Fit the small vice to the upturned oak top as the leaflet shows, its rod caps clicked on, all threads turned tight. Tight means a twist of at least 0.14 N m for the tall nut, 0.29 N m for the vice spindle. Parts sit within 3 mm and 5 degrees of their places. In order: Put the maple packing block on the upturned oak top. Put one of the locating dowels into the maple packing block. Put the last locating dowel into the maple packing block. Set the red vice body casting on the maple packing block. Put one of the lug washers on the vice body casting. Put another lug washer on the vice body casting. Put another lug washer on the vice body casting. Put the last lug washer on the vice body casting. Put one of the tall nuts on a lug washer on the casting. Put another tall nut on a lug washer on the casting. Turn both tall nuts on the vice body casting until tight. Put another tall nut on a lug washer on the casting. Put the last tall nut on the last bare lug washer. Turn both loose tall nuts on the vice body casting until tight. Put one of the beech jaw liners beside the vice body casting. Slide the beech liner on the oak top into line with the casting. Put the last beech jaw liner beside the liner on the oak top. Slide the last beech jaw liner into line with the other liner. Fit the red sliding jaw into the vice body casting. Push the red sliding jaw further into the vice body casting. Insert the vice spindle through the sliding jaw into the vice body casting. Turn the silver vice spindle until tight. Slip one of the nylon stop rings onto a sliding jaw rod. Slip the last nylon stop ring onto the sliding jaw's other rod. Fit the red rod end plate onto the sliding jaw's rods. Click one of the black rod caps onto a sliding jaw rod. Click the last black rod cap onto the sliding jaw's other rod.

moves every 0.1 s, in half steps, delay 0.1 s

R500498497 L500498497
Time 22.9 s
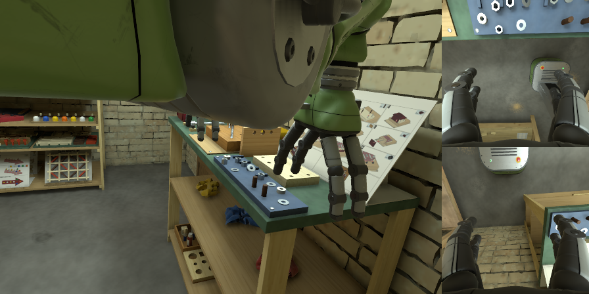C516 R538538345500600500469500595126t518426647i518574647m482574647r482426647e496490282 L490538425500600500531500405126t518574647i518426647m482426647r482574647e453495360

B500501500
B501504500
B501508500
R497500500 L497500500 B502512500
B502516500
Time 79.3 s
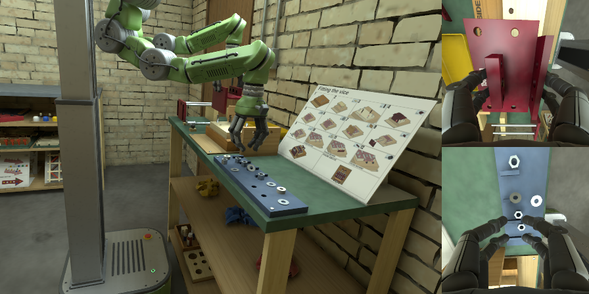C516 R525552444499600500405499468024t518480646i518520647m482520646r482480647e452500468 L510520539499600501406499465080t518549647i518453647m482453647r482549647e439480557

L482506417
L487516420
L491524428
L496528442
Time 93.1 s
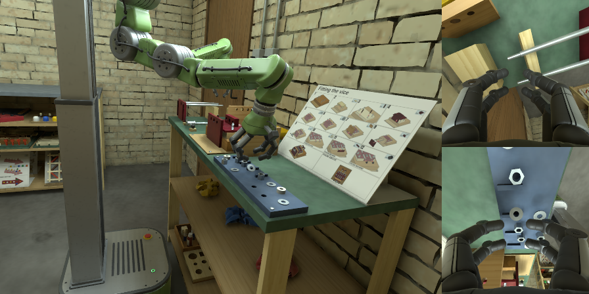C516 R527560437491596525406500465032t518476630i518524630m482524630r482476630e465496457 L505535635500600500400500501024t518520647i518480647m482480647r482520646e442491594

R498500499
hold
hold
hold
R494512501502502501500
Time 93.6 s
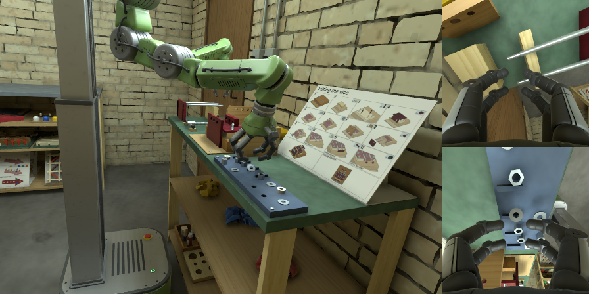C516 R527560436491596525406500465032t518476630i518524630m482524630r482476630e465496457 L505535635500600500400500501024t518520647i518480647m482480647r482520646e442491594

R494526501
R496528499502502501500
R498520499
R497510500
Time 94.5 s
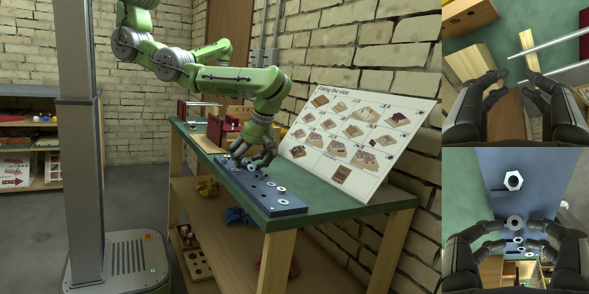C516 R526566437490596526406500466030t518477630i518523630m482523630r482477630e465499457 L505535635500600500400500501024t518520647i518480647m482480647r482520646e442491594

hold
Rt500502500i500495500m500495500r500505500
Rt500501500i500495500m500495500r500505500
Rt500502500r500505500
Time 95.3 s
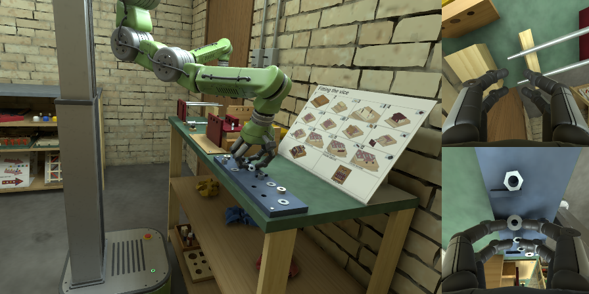C516 R526566437490596526406500466021t518481630i518518631m482512630r482488630e465499457 L505535635500600500400500501024t518520647i518480647m482480647r482520646e442491594

Rm500495500r500505500
Rm500495500r500505500
Rm500495500r500504500
Rt500504500i500497499m500498499r500502499
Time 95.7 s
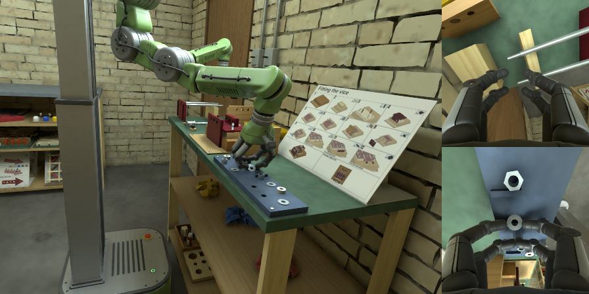C516 R526566437490596526406500466022t518480630i518518631m482508631r482493631e465499457 L505535635500600500400500501024t518520647i518480647m482480647r482520646e442491594

Rt500506499i500494498m500495497r500505497
Rt500509497i500490496m500492495r500508495
Rm500492495r500508495
Rt500507497i500490496
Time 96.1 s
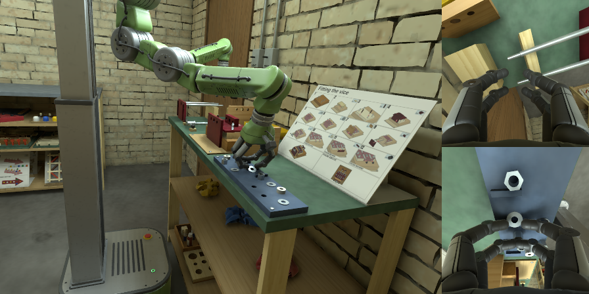C516 R527566436490596526406500466017t518483631i518517631m482506630r482494630e465499457 L505535635500600500400500501024t518520647i518480647m482480647r482520646e442491594

Rr500508496
Rm500492496
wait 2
R498482503
R497464508498500499500
R497444528494502501500
R493436552490504503500
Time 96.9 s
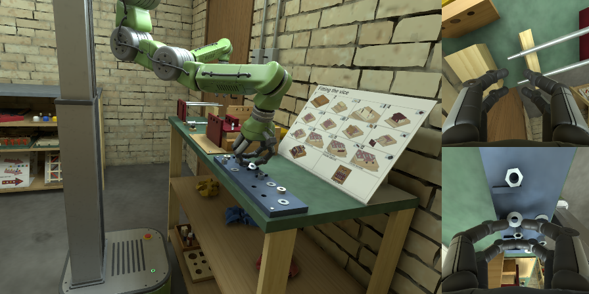C516 R526562437490596526406500466017t518483631i518516631m482506630r482495630e464498458 L505535635500600500400500501024t518520647i518480647m482480647r482520646e442491594

R490434577485506504500
R488438593482508504500
R490444604482508504500t500508496i500489494m500491495r500509495
R490452607481508506500e483496540 Le502498501
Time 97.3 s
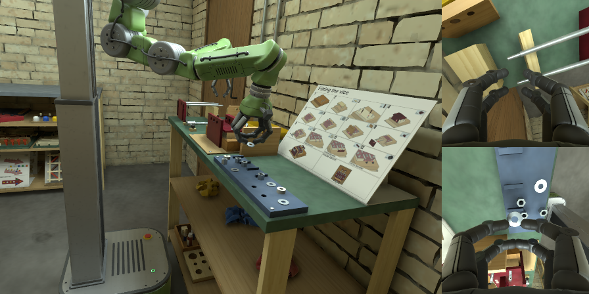C516 R525549451490598516405495470017t518484631i518516631m482506630r482495630e458494466 L505535635500600500400500501024t518520647i518480647m482480647r482520646e442491594

R490464610479508504500
R491476613478508503500
R490484614477508500500
R490490614477508498500
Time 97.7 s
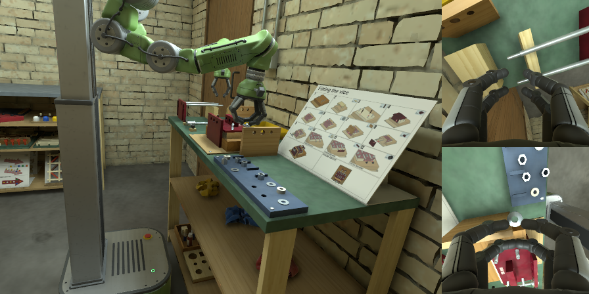C516 R523541474488599501403488478017t518484631i518516631m482506630r482495630e455493474 L505535635500600500400500501024t518520647i518480647m482480647r482520646e442491594

R487494615479506494500
R484492615483506492500
R484492612487506490500
R484496612487506490500 L498498499
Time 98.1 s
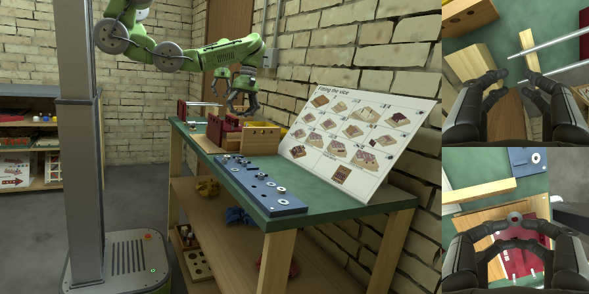C516 R521539501492598484402490485017t518484631i518516631m482506630r482495630e456493484 L505535635500600500400500501024t518520647i518480647m482480647r482520646e442491594

R482500611487506490500
R483500610487506490500e518486556
R484504605490506490500e517478558
R484510595492504491500e515476556 Le502498501
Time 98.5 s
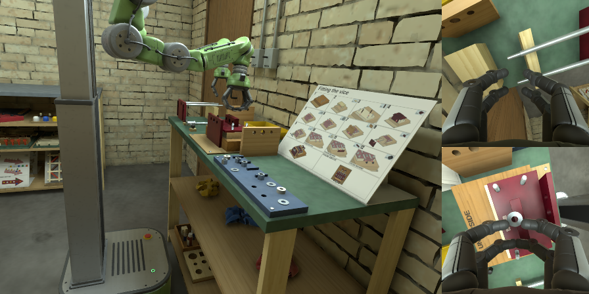C516 R518539522497597474401494490017t518484631i518516631m482506630r482495630e459492493 L505535635500600500400500501024t518520647i518480647m482480647r482520646e442491594

R484518578495504494500e513488550
R489524559496502495500e510500540
R492526534500502497500
R496524515
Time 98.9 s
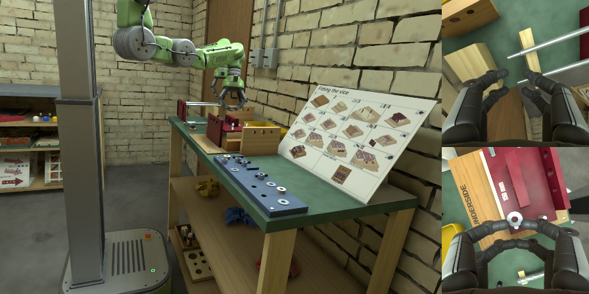C516 R516543539501595468400499493017t518484631i518516631m482506630r482495630e462489504 L505535635500600500400500501024t518520647i518480647m482480647r482520646e441491594

R499514502
R500504497501500498500
R498500496501500498500
hold
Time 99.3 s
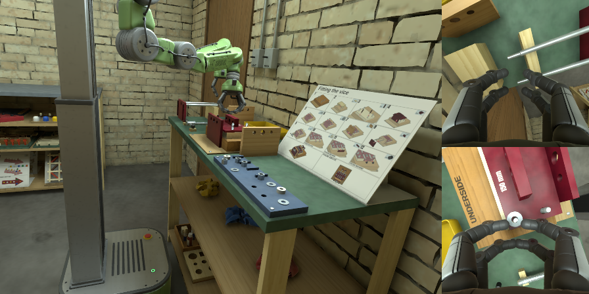C516 R516546542501595468400499494017t518484631i518516631m482506630r482495630e462491505 L505535635500600500400500501024t518520647i518480647m482480647r482520646e442491594

hold
R500498497
hold
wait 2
R499498494
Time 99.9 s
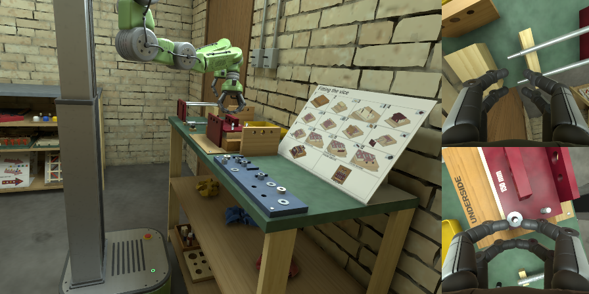C516 R516546541502595468400500494017t518484631i518516631m482506630r482495630e462491505 L505535635500600500400500501024t518520647i518480647m482480647r482520646e442491594

hold
hold
hold
R498498499512500501500
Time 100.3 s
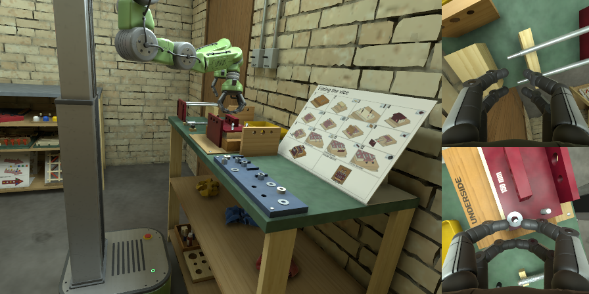C516 R516546541502595468400500494017t518484631i518516631m482506630r482495630e462491505 L505535635500600500400500501024t518520647i518480647m482480647r482520646e442491594

R497496500524500505500
R496494499529500504500
R496494499526498505500
R496496499516498502500
